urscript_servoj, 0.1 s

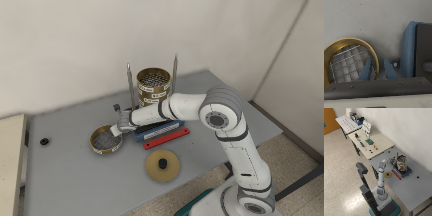R joints -33 28 102 -36 23 55, 625 304 790, 55 8 -83, 14 -99 0, 30. Torso joints 278. Base. Camera 68 422 1489, 59 -40 -70, -53 -85 3
servoj([-0.5737, 0.4847, 1.7837, -0.6290, 0.4007, 0.9608])
rq_move(185)
set_torso([0.278])
set_base([0.000, 0.000, 0.0000])

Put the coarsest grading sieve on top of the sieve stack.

servoj([-0.5734, 0.4856, 1.7831, -0.6291, 0.4003, 0.9608])
rq_move(254)
